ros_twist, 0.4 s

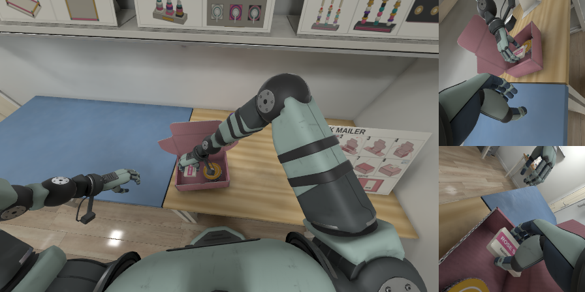R 421 93 82, 0 3 -100, 9 100 3, 46, tips 13 9 105, 18 67 105, 3 68 105, -10 68 102. L 346 300 142, 8 0 -100, -64 77 -5, 30, tips 13 -18 104, 18 -60 105, 4 -60 106, -11 -61 102. Base. Head -6 55. Camera 125 -5 675, 57 -6 -82, -10 -99 0

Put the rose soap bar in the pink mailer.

right_twist: {linear: {x: 0.007, y: -0.001, z: -0.128}, angular: {x: 0.00, y: 0.00, z: 0.00}}
right_gripper: {position: 0.030}
right_thumb: {thumb_x: 0.000, thumb_y: 0.000, thumb_z: 0.000}
right_index: {index_x: 0.000, index_y: 0.000, index_z: 0.000}
right_middle: {middle_x: 0.000, middle_y: 0.000, middle_z: 0.000}
right_ring: {ring_x: 0.000, ring_y: 0.000, ring_z: 0.000}
left_twist: {linear: {x: 0.001, y: 0.000, z: 0.000}, angular: {x: 0.00, y: 0.00, z: 0.00}}
left_gripper: {position: 0.030}
left_thumb: {thumb_x: 0.000, thumb_y: 0.000, thumb_z: 0.000}
left_index: {index_x: 0.000, index_y: 0.000, index_z: 0.000}
left_middle: {middle_x: 0.000, middle_y: 0.000, middle_z: 0.000}
left_ring: {ring_x: 0.000, ring_y: 0.000, ring_z: 0.000}
cmd_vel: {linear: {x: 0.000, y: 0.000}, angular: {z: 0.000}}
head: {pan: 0.00, tilt: 0.00}
